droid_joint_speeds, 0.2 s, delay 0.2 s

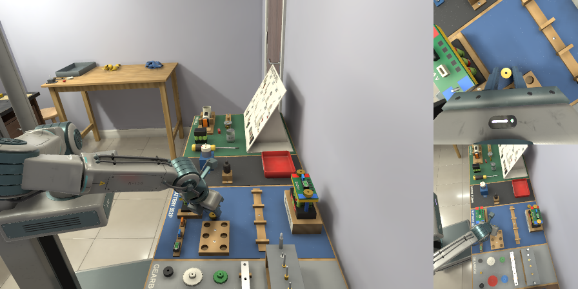R joints 87 69 73 117 -61 41 -34, 496 -176 29, 32 36 -88, 75 -67 0, 29. Torso joints 490. Base. Camera 439 -854 623, 11 87 -48, 99 -16 -6

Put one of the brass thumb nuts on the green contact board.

[0.00, 0.01, -0.01, 0.00, -0.01, -0.01, 0.00, 0.73, 0.000, 0.000, 0.000, 0.00]
